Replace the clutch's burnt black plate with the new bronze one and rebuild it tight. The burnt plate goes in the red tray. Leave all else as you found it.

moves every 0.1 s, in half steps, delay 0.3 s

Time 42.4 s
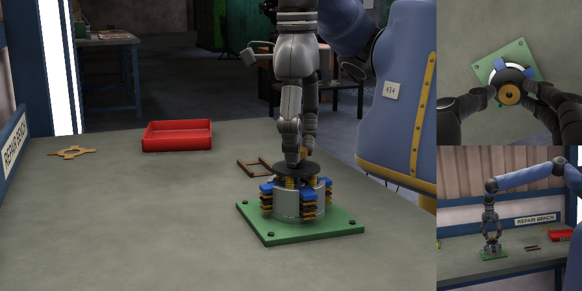C515 R530553445500600499539501592042t500467676i515531678m485531678e527449557

R502498501500604500500e482532486
R502498501500604500500
R504498500500604500500
R502500501500602500500e485530489
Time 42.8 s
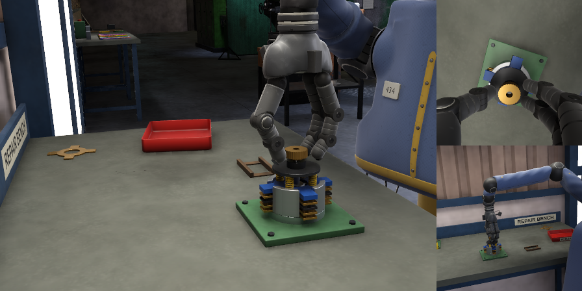C515 R531553445500600499592500538042t500467676i515531678m485531678e520457555

R502498501500600500500e494516493
R502496501500600500500e500506496
R504498502500600500500e500504496
R503498499498600499500e499504497
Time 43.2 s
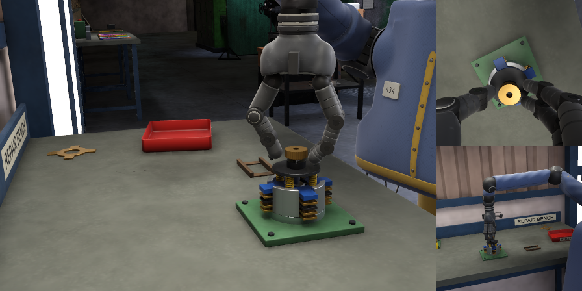C515 R531553445500600500594500465042t500467676i515531678m485531678e517462554

R503500499498598499500e499504497
R502498501500598500500e501504498
R502498501500600500500e500504496
R502498501498600499500e499504497
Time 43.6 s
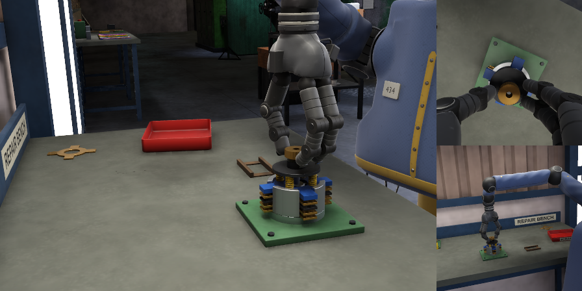C515 R531553445500600500539500408042t500467676i515531678m485531678e517463554

R502498501497600501500e499504497
R502498501499600502500e499504497
R504496500500596500500e500504496
R503498499498566499500
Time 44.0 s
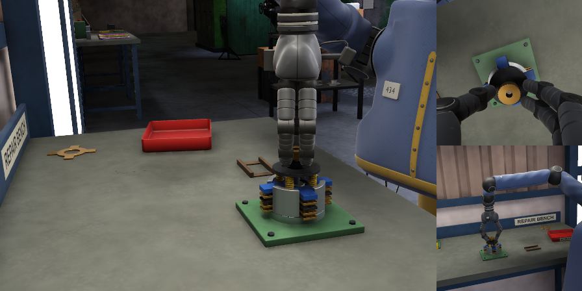C515 R531553445500600500468500405042t500467676i515531678m485531678e517463554

R502500501500528500500
R502498501500506500500
hold
hold
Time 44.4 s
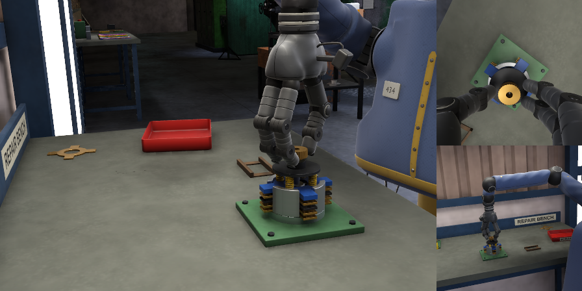C515 R531553445500600500428500430042t500467676i515531678m485531678e516463553

Rt500502500i500497500m500498500e508490501
R502498501500498500500t500511500i500489500m500490500
Rt500512500i500488500m500489500e513484501
R503498499500496500500t500512500i500489500m500489500e514482502
